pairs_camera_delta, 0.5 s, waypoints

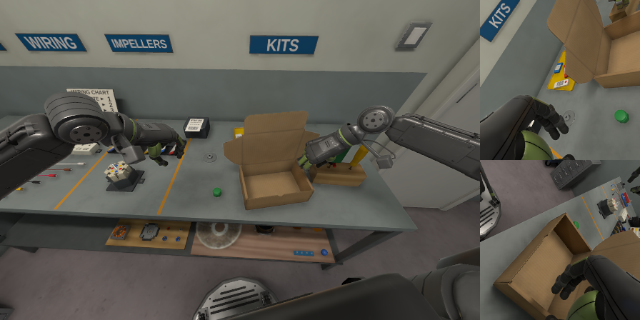R 253 22 559, 11 44 89, -98 22 1, 28, tips 15 25 124, 24 68 125, 6 68 125, -10 41 65, -22 39 59. L -200 -6 464, -8 59 80, -62 60 -51, 27, tips 15 -26 124, 24 -68 125, 6 -68 125, -10 -41 65, -21 -39 59. Base. Head -12 46. Camera 567, 0 -69 -72

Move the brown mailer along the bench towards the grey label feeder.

R: position x=-1 y=+6 z=+30 rotation rx=+0.1 ry=+0.0 rz=+0.0 grip=+2 thumb thumb_x=+0 thumb_y=-1 thumb_z=+0 index index_x=+0 index_y=+2 index_z=+0 middle middle_x=+0 middle_y=+1 middle_z=+0 ring ring_x=+1 ring_y=+0 ring_z=+1 little little_x=+1 little_y=+0 little_z=+0 | L: position x=+162 y=+41 z=+84 rotation rx=+3.3 ry=+19.4 rz=+27.2 grip=+2 thumb thumb_x=+0 thumb_y=+1 thumb_z=+0 index index_x=+0 index_y=-2 index_z=+0 middle middle_x=+1 middle_y=-1 middle_z=+0 ring ring_x=+0 ring_y=+0 ring_z=+1 little little_x=+0 little_y=+0 little_z=+1
